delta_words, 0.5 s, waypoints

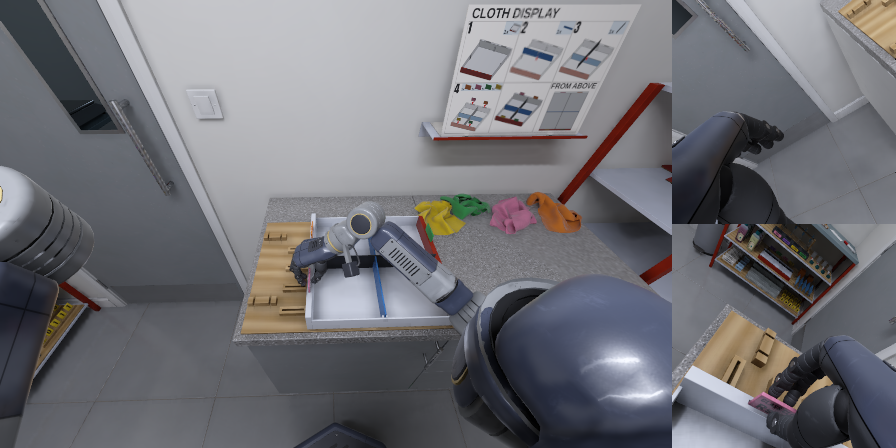R -69 544 354, -9 100 -2, -100 -9 4, 11, tips 14 34 125, 24 60 127, 4 60 125, -10 43 57, -22 41 52. L -487 382 38, 1 100 0, 11 0 -99, 96, tips 15 12 123, 21 -106 124, 4 -106 125, -13 -107 122, -28 -104 102. Base. Head -26 44. Camera 645, 0 70 71, 100 0 0

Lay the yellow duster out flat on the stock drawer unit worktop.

R up 10 open 10t501495500i500505499m501504500r500498508l501498507 L right 0 tipaway 0 B500500500
